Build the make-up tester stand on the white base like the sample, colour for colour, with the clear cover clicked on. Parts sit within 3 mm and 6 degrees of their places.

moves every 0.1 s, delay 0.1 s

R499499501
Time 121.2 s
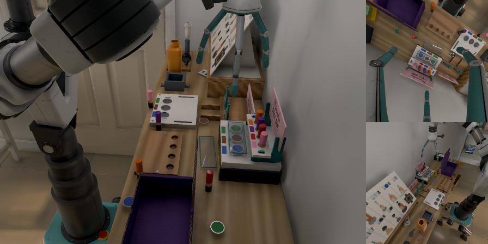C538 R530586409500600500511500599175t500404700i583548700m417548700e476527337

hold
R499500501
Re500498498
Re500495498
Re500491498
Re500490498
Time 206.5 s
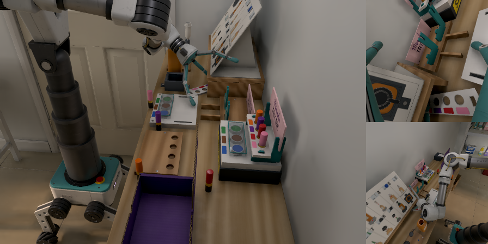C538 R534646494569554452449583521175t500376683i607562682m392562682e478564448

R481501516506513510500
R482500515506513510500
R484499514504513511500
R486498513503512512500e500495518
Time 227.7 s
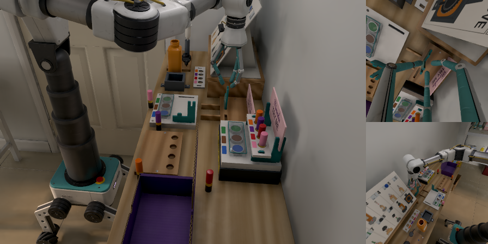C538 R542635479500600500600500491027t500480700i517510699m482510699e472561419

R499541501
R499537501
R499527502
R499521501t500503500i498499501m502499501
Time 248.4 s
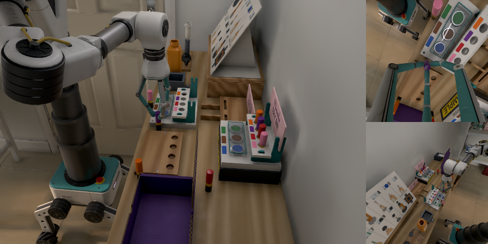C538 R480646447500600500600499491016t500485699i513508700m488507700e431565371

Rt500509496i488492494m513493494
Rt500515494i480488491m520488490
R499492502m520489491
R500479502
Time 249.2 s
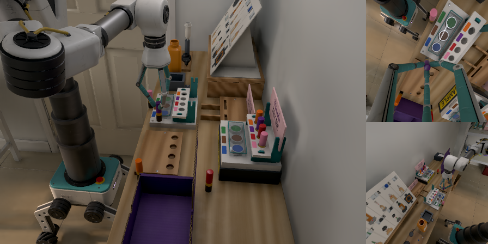C538 R482634449501600500600499491013t500487698i512507699m490506699e433562371

R527469540e540488528
R532483548e546493538
R535495552
R536504553
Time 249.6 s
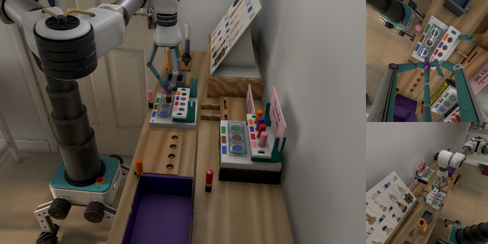C538 R491625462500600499600500491013t500487698i512507699m490506699e446557380

R531511546
R522516533
R512516519
hold
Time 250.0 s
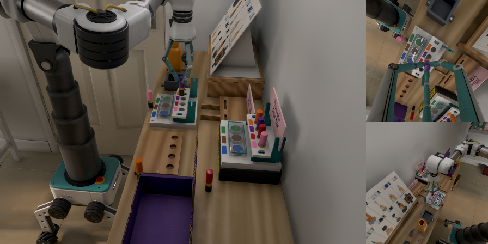C538 R501629475500600499600500491013t500487698i512507699m490506699e458559394

R501504503
hold
hold
hold
R499501500
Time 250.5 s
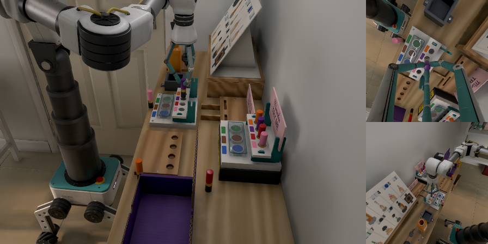C538 R502631476500600500600500491013t500487698i512507699m490506699e459561395

R499503500
R499508500
R499512501
R499515501
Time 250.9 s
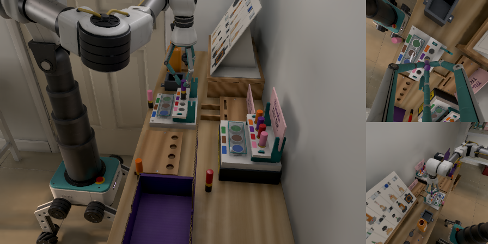C538 R502632476500600500600500491013t500487698i512507699m490506699e459562395

R499516501
R499516501
R499515501
R499512501
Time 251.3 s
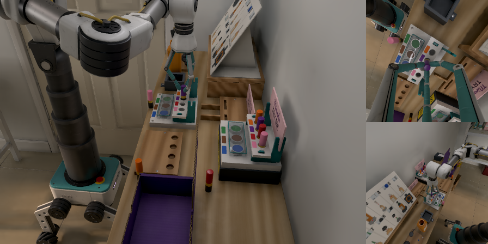C538 R502638476500600500600500491013t500487698i512507699m490506699e458565396

R499508502
hold
hold
hold
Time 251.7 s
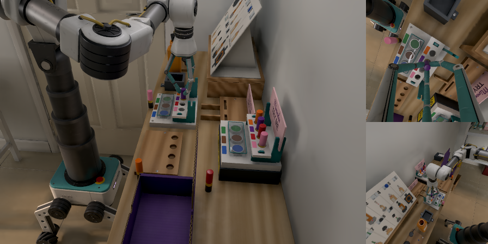C538 R502641476501600500600499491013t500487698i512507699m490506699e458566396

R499500501t500510496i485491494m515493494
Rt500504499i495497498m505497498
Rt500499500i501500500m499500500
Rt500499500i501501500m499500500
Rt500498500i501501500m499501500
R499497501t500498500i502501500m498501500
R499488501t500498500
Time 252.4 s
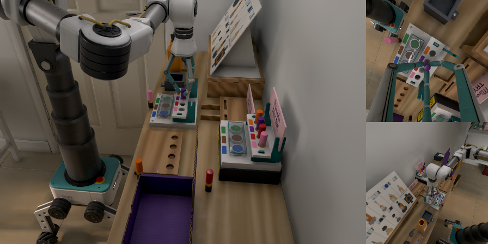C538 R502641476500600500600499491018t500484698i514509699m488507699e458567396

R498476499m497502500
R495467489500498500500t500499500i501501500m497502500e493481485
R490465475500496500500t500496501i503502500m496503500e485478475
R483474458500494500500t500495501i504502500m495503500e471480461
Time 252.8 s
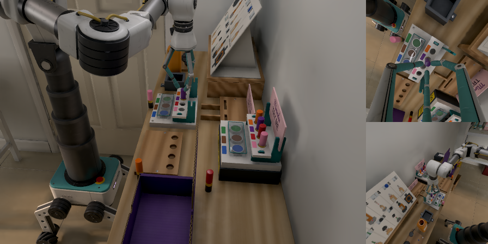C538 R501634474501600500600499492024t500482698i516510699m484509699e458564395

R478484445500492500500e459486453
R475493437500491501500t500498500
R475497434500490501500
R474499433500490501500
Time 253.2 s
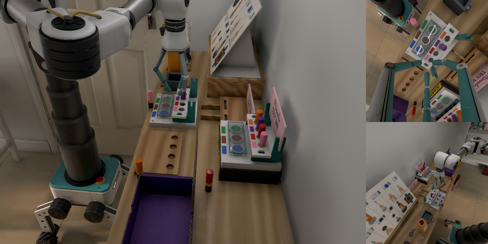C538 R494629456501600500600499501033t500477699i520511699m480512699e447558381

R474499433499490500500
R474499433499490500500
R474499434499490500500
R475499434500490501500
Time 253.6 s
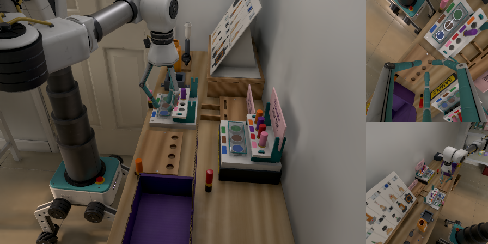C538 R486629434501600500599499512033t500477699i520511699m480512699e427556367

R474499434500490501500
R474499433499490501500
R474500434499490500500
R476504437499491500500
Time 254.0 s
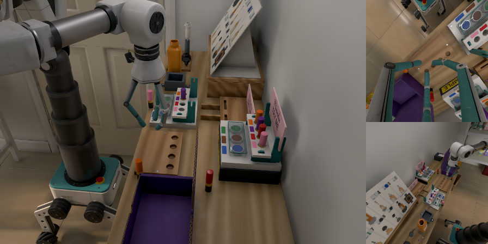C538 R477629412500600501597500524033t500477699i520511699m480512699e406553359

R478510442499492500500
R483517457499494500500
R489521474499495500500
R495516489
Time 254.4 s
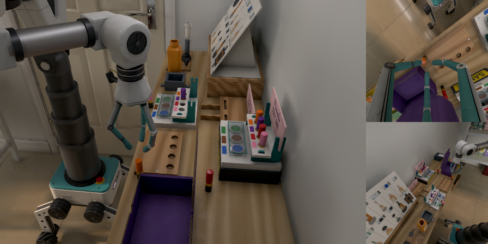C538 R471633394500600500595500532033t500477699i520511699m480512699e389550356

hold
R499502500
hold
hold
hold
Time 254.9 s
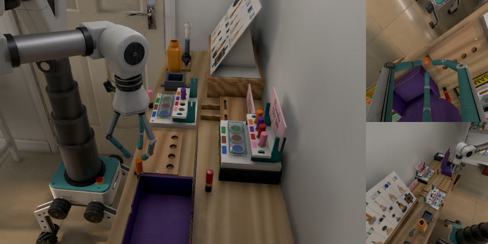C538 R470637392500600500594500534033t500477699i520511699m480512699e387550356

R500509502
R500519502500501500500
R500524502
R500522501t500502500i498499500m502499500
R499515502500500500500t500504500i497498500m504498500
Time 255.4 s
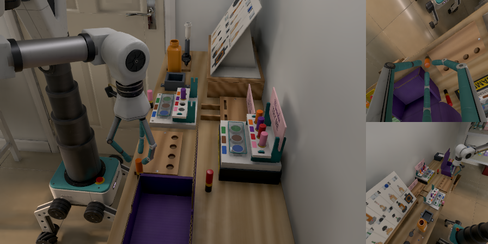C538 R470641392500600500594500533033t500477699i520511699m480512699e388551356

R499508502t500504500i497498500
Rt500504500i497498500m504498500
Rt500504500i497498500m504498500
Rt500504500i497498500m503498500
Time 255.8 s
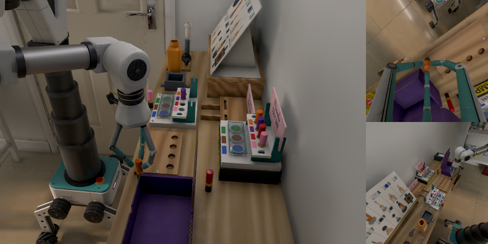C538 R470646392500600500594500533024t500482699i516509699m484510699e389552356

Rt500504500i497498500m503498500
Rt500504500i497498500m503498500
Rt500499500i496498500m499500500
Rt500505498i493496497m507496497
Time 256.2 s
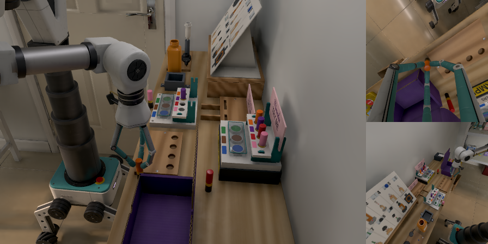C538 R470646392500600500594500533016t500486700i513507699m487508700e389552356

Rt500512496i487492494m515492494
R500492502t500512496
R500479504i488493495m514492495
R504467514i487492495
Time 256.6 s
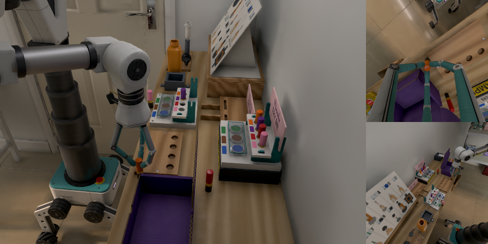C538 R470645392500600500594500533014t500488699i512507699m488507699e389552356

R509460529i486492494m515491494e516496501
R515461544t500511496e530497503
R518466556
R520471562i485491494m516490494
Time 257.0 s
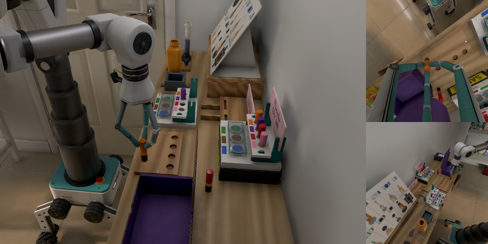C538 R474633401500600500594500533013t500488699i511507699m488507699e393551356

R520474564t500511496
R520474565t500512496i484491494m517490493
R520475565
R521475565i484490493m518490493
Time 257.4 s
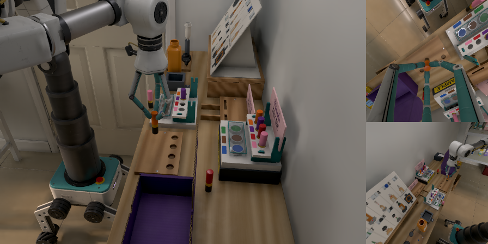C538 R481625422500600500594500533013t500488698i511507699m488507699e411552360

R521475565t500513496i483490493e557495526
R521475565501500500500
R520476565t500513495i482490492m519489492
R520477566t500514495
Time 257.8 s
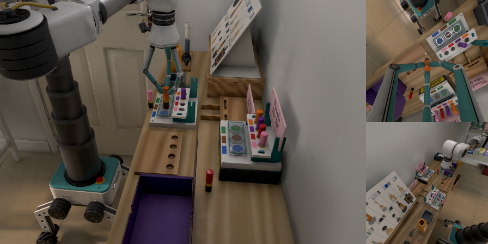C538 R488617443500600500594500533013t500488699i511507699m488507699e431551369

R520480566i481489492m520488492
R520487566m520488491
R520494565
R519505560
